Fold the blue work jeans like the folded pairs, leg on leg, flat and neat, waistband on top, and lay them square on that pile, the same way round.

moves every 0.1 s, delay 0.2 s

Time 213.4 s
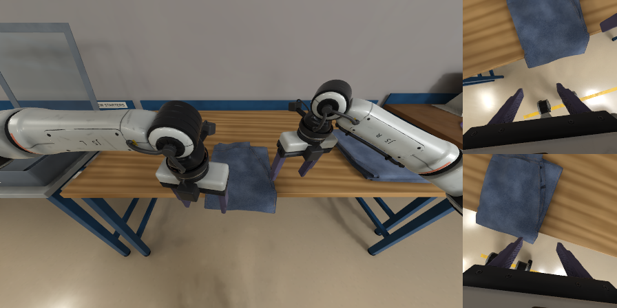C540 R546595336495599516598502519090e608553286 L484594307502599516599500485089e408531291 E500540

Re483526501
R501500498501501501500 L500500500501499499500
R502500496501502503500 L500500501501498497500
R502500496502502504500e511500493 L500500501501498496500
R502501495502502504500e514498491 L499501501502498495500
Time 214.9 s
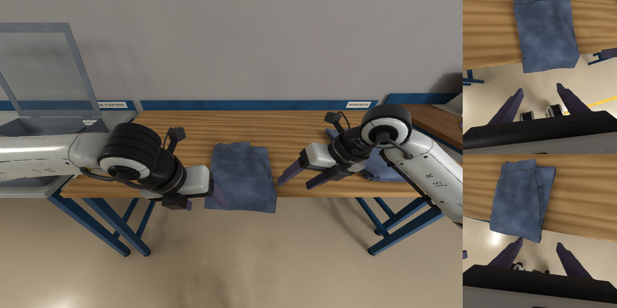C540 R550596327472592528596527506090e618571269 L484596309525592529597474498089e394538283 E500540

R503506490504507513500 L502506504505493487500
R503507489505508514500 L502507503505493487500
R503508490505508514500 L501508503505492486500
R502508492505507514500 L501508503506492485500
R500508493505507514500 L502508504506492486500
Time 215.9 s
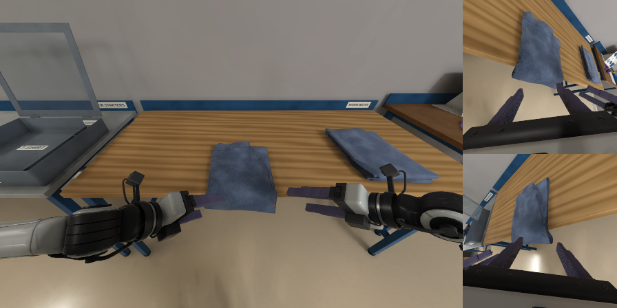C540 R552603318443563553571570492090e636566224 L486604312554564556571430512089e377556259 E500540

R499505499503504507500 L502504502503497493500e500528479
R499504498502503506500 L503503500503498494500e504538473
R499504499501503505500 L501503501502497495500e507543468
R499504499501502504500 L500504501501497496500e510541466
R500504499502502504500 L500505501501497496500e513538466
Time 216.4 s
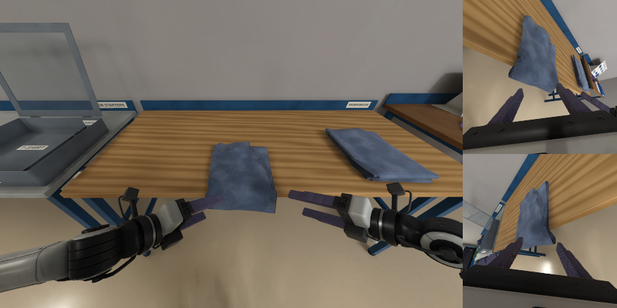C540 R552606317440553560560579491090e632574213 L487606313558553562560421511089e376569249 E500540

R500504499502502504500 L499504501502497496500e514533467
R499504499501502504500 L499504501502497496500e515528469
R499503499501503504500 L500504501502497496500e516525470
R498506499502504507500 L503506502503496493500e528533456
R497510498504505511500 L503511502504494489500e540537441
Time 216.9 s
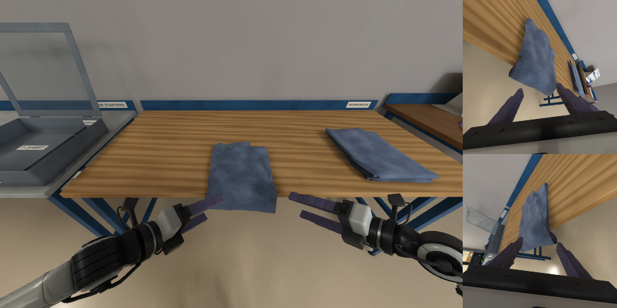C540 R551608317438546564553584490090e629577208 L487608313559547566553416512089e383588232 E500540

R497513498505506512500 L502515502504493488500e543529440
R497515498505507512500 L502516501505493488500e538518450
R498516499504507512500 L503515501505493488500e533511461
R498516500504507511500 L504515501504493488500e529508470
R497514500504506510500 L504514501504494489500e525505478
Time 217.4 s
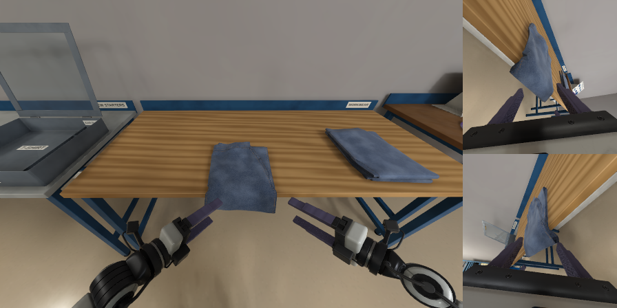C540 R550614316438529573534594492090e621583199 L488615314559529576534406510089e402603205 E500540

R496513500504505509500 L504514500504495491500e521504484
R497512500503504508500 L503513501503495492500
R497512500503504507500 L503511501502495492500
R497511500503504507500 L503510501502496492500
R497509501502504506500 L503509500502497493500
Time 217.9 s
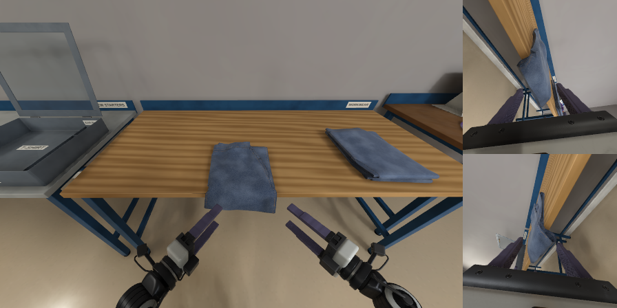C540 R548622316442512581515599496090e597598189 L490622315554513583515401505089e415606195 E500540

R497508501501503505500 L503508500502497495500
R498508501501502505500 L503508500502498496500
R498508501502502505510 L502508500502498496511e500502506
R498507500502502504500 L501507500502498495500e499502506
R498505500501502503500 L501505500501498497500e500502504
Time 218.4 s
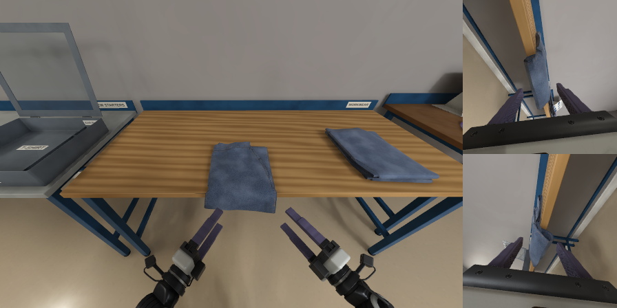C540 R547627316446503584504600499090e582604187 L492627315550503587504400501089e419607195 E500540

Le500501502
L500500500
hold
hold
hold
hold
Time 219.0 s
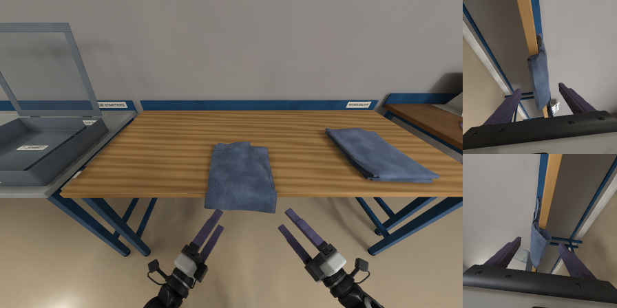C540 R546628316448500585500600500100e576606187 L492628315548500588500400500100e418608196 E500540

hold
hold
L500500501
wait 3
R496500506 L504500507
R493500513 L507501513
R492501515 L508501515e505506515
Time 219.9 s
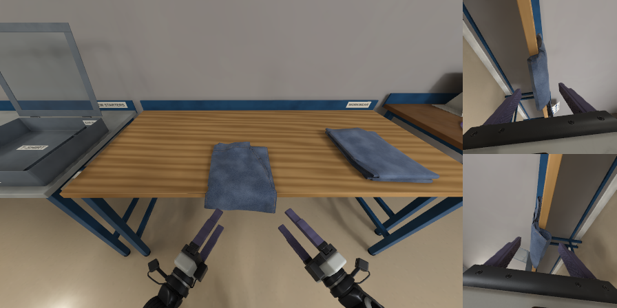C540 R546628317448500585500600500100e576606187 L492628316548500588500400500100e418608197 E500540

R491501514 L508501514e504506516
R491501514 L509501514
R492501515 L509501514
R492501514 L508500514
R491501514 L508501515
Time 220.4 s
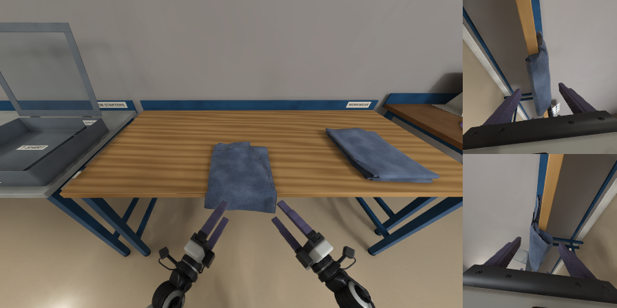C540 R541629325448500585500600500100e576609194 L497629324548500588500400500100e422611204 E500540

R492500515 L508501515
R492501514 L508501514
R492501514 L508500514
R492500513500500500495 L508500513500500499495
R495499508 L505499508
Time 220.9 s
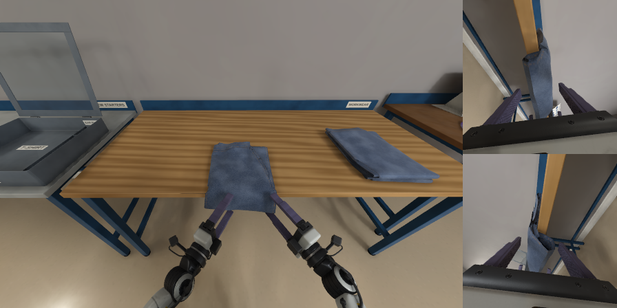C540 R536629333448500585500600500100e575612201 L501629332548500588500400500100e427614211 E500540

R498497502 L502497503
R500496500 L500496500
R500496500500500500495 L499497499500500500495
R500496500 L499497500
R500497500500500500495 L500496500500500501495
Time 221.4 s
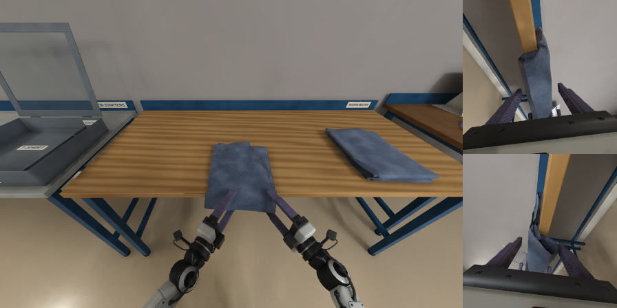C540 R535628335448500585500600500090e575613204 L503628335548500588500400500090e430615214 E500540

R500497500 L500496500
R500496500500500500495 L500497500500500500495
R500496500 L500496500
R500497500500500500495 L500496500500500500495
R500497500 L500497500
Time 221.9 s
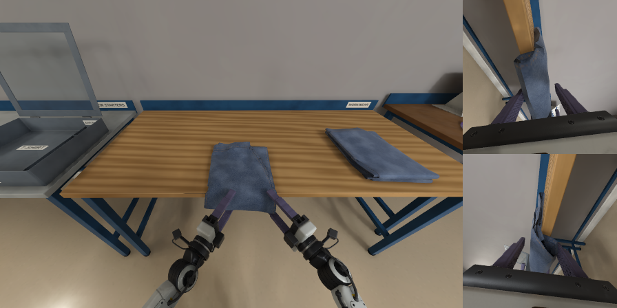C540 R534626335448500585500600500080e577612204 L502626335548500588500400500080e430615213 E500540

R500496500500500500495 L500497500500500500495
R500496500 L500496500
R500497500500500500495 L500496500500500500495
R500498500
R500499500500500500495 L500499500500500500495
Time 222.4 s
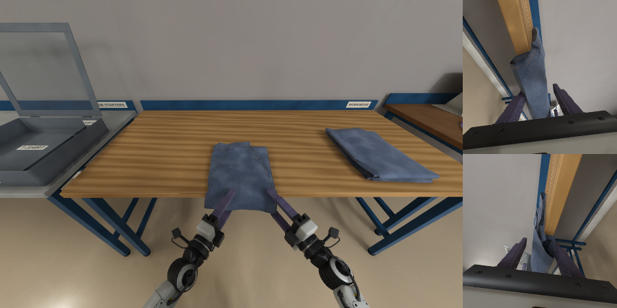C540 R535624335448500585500600500065e579612204 L503624335548500588500400500065e431615212 E500540

hold
R500500500500500500495 L500500500500500500495
hold
R500500500500500500495 L500500500500500500495
hold
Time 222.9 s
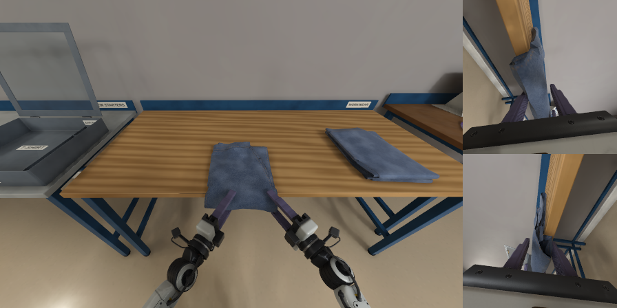C540 R535624335448500585500600500055e580612204 L503624335548500588500400500055e432615211 E500540

R500500500500500500495 L500500501500500500495
hold
R500500500500500500495 L500500500500500500495
hold
R500499500501500500495 L500499500500500500495
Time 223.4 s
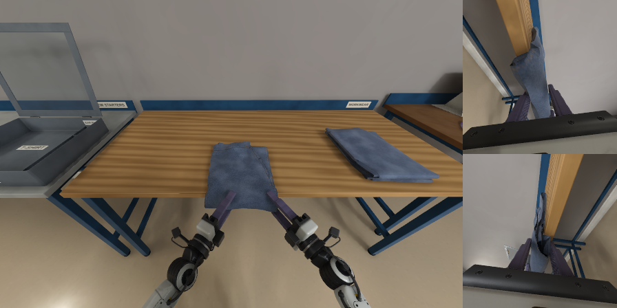C540 R535624335448501585500600500040e580612204 L503624335548500588500400500040e432615212 E500540

hold
R500500500500500500495 L500500500501500500495
hold
R500500500500500500495 L499500500500500500495
hold
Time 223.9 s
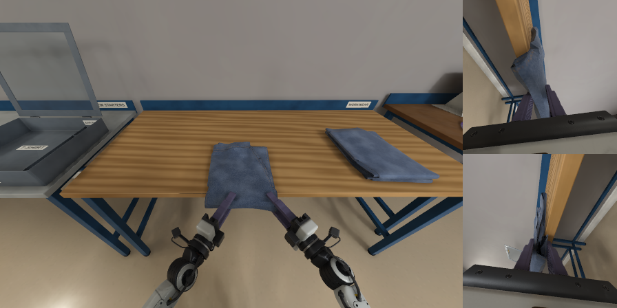C540 R535624335448500585500600500031e579612204 L503624335548500588500400500031e432615212 E500540

R500500500500500500495 L500500500500500500495
hold
R500500500500500500495 L500500500500500500495
hold
R501500500500500500495 L499500500500500500495
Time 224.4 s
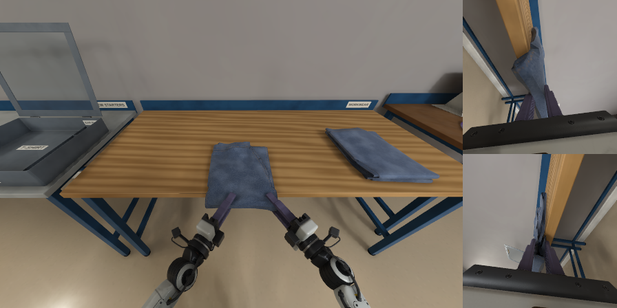C540 R534624335448500585500600500020e580612204 L503624335548500588500400500020e431615212 E500540

hold
hold
hold
R500500500500501500495 L500500500500499500495
hold
R500500500500500500504 L499500499500500500504
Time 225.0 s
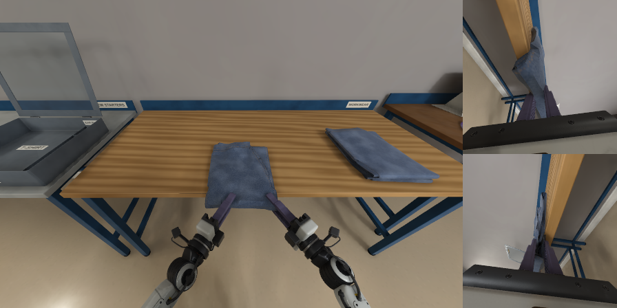C540 R534624335448500585500600500018e580612204 L503624335548500588500400500018e431615212 E500540

hold
R501500500
hold
hold
hold
hold
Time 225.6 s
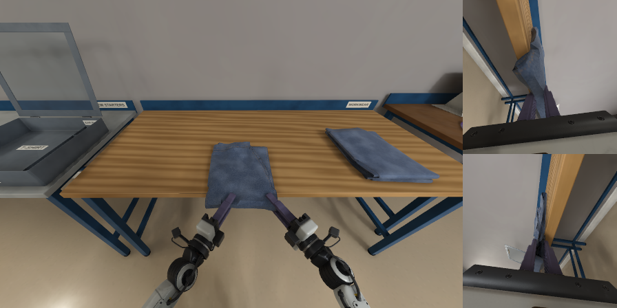C540 R534624335448500585500600500017e579612204 L503624335548500588500400500017e431615212 E500540

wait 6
Le497499502
Le494499503
Le494499504
L500500500e493499505
R500500499 L500500499e491499505
R500500496 L499500496e493499500
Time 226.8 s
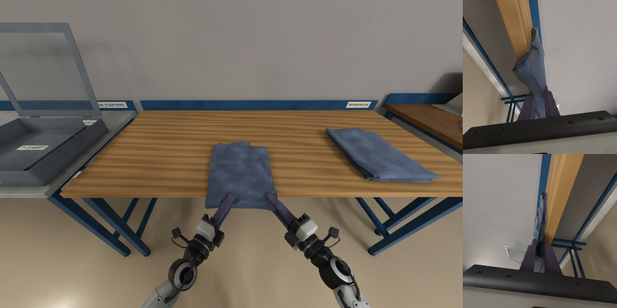C540 R534624335448500585500600500017e579612204 L503624335548500588500400500017e429615213 E500540

R500500493 L499500493e497499495
R501500491 L500500491e498499493
R501500491 L500500491e498499493
R500500492 L500500491e497499493
R500500492 L500500491e497498493
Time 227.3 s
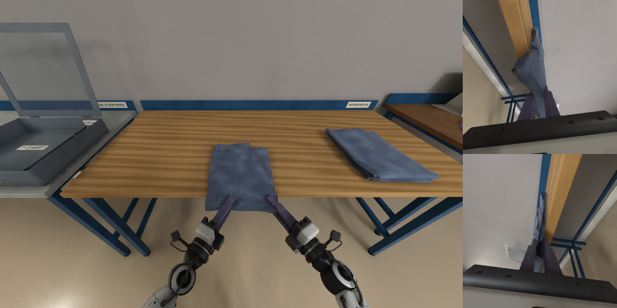C540 R535624332448500585500600500017e579611202 L503624332548500588500400500017e426614213 E500540

R501500491 L500500491e497498493
R501500491 L500500491e497498494
R500499492 L499500491e495498495
R500499493 L499500492e494498496
R500500495 Le496499498
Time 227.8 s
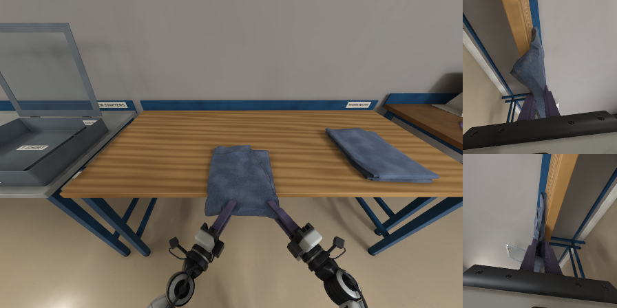C540 R535624328448500585500600500017e578610197 L503624328548500588500400500017e425613210 E500540

L500499498
hold
R501500500
L500501500500500500533
L500502500
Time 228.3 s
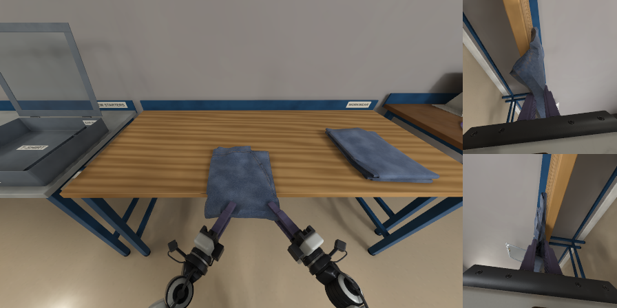C540 R535624326448500585500600500017e577609195 L503624326548500588500400500017e424613209 E500540

L499503499
hold
L499501500
hold
L500500501
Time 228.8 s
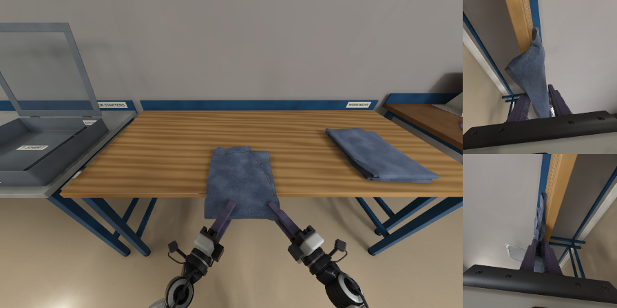C540 R535624326448500585500600500017e577609196 L503625326548500588500400500050e423613210 E500540

L501500506
L502500510
L502500512
L501500512
L501499512
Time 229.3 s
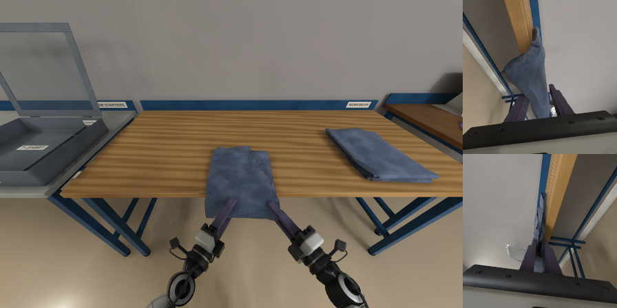C540 R535624326448500585500600500017e577609195 L503625329548500588500400500050e424613211 E500540

L501499511500500500475
L501498507
L500497502
hold
hold
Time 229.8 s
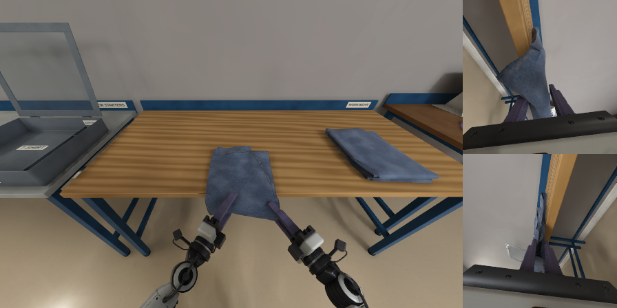C540 R535624326448500585500600500017e577609195 L504624334548500588500400500050e426614215 E500540

hold
hold
L500499500500500500460
L500499500500500500490
L499500500500500500491
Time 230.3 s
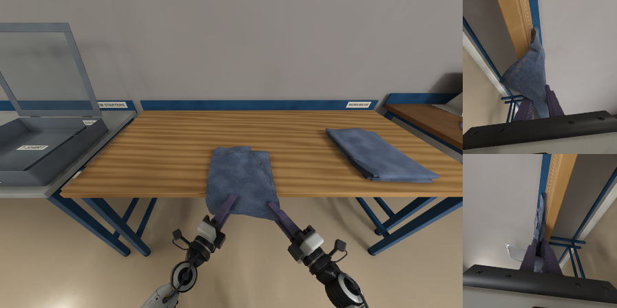C540 R535624326448500585500600500017e577609195 L504624334548500588500400500019e427614215 E500540

L499501500500500500491
L499501500500500500491
L499500500500499501490
L499500500500499501491
L499500500500500500491
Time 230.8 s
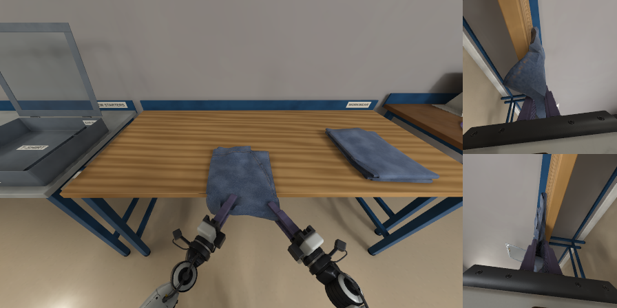C540 R535624326448500585500600500017e577609195 L504624334548500588500400500018e426614215 E500540

L499500500500500500491
hold
hold
hold
hold
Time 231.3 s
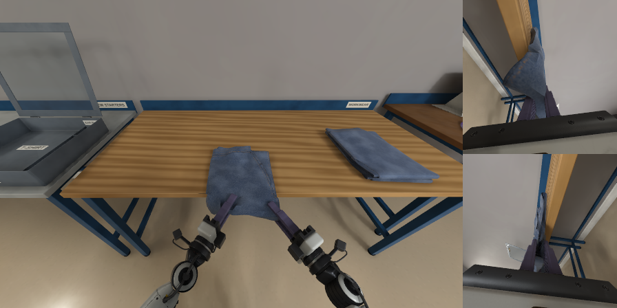C540 R535624326448500585500600500017e577609195 L504624334548499588500400499018e426614215 E500540

hold
R500502500499500500533
R500504500
hold
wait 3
R498500504
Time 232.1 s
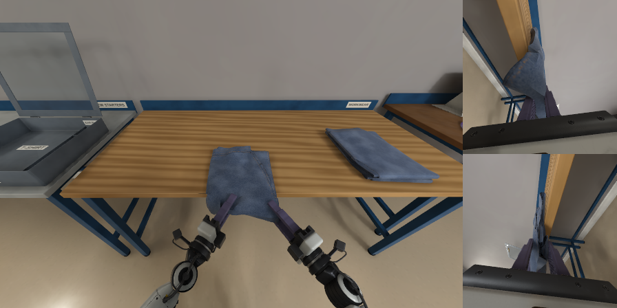C540 R535625327448500585500600500047e577609196 L503624334548499588500400499018e426614215 E500540

R497500510
R497500513
R497500512
R497499512
R497499511500500500475
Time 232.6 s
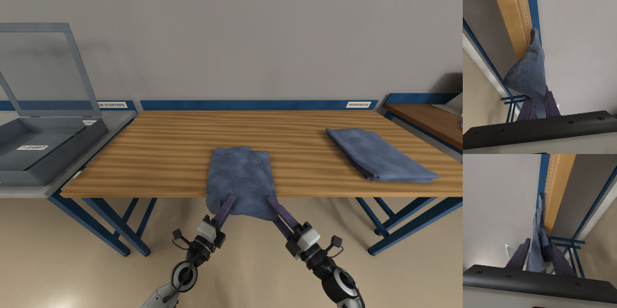C540 R534625330448501585500600500050e578611199 L503624334548499588500400499018e426614215 E500540

R498498507
R500497502
R500497500
R500499500500500500497
hold
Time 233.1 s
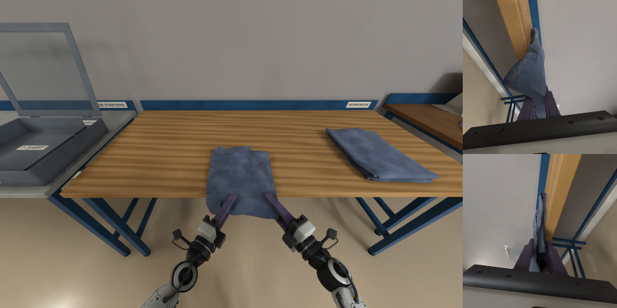C540 R533624334448500585500600500026e579612203 L503624334548499588500400499018e426614215 E500540

R500500500501500500490
R500500500500500500490
R500500500500500500491
R500500500500500500491
R500500500500500500492
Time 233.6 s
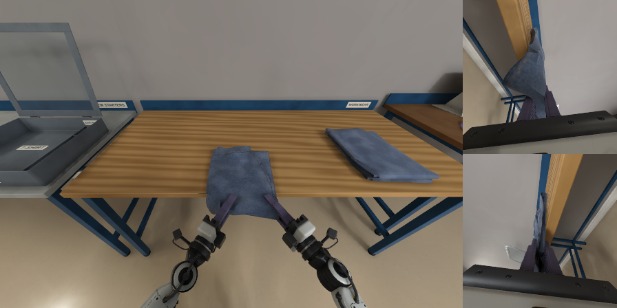C540 R533624334448500585500600500018e579612203 L503624334548499588500400499018e426614215 E500540

R500500500500500500492
R500500500500500500492
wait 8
Le497500502
Le493499505
R500499500 L500501500498500500500e498499501
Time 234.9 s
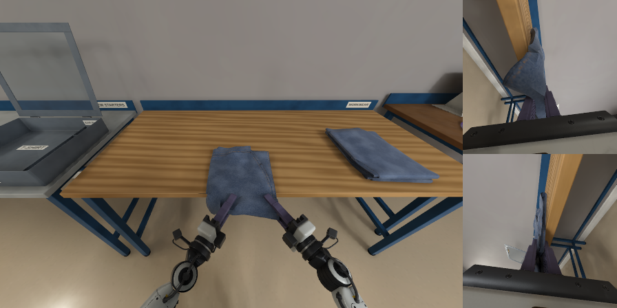C540 R532624334448500585500600500016e579612204 L503624334548499588500400499018e426614215 E500540

R500497500498500500500 L500499500497500501500e512501489
R500495500497500500500 L500492500498500500500e514502487
R500493500497500500500e523495504 L501489500498500499500
R499492501496500500500 L500493500496500500500
R499490501496500500500 L499494500495500501500
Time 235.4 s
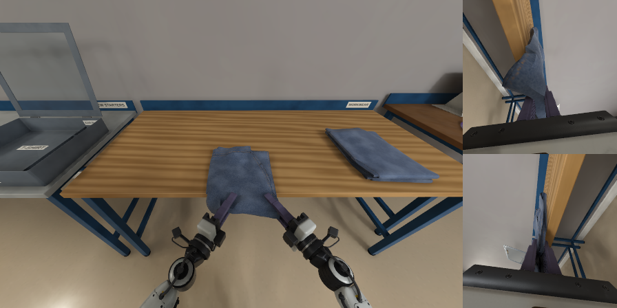C540 R532623334448503585500600496016e583611204 L503621334548502588499400502018e428614214 E500540

R495486501497499501500 L499494500494500500500
R493484501496498501500 L500492500494500500500
R502490500494500500500e570449557 L500490500494501500500
R509495500492501499500e544457540 L501488500493501500500
R504489500492500499500e525468528 L501486500493501500500
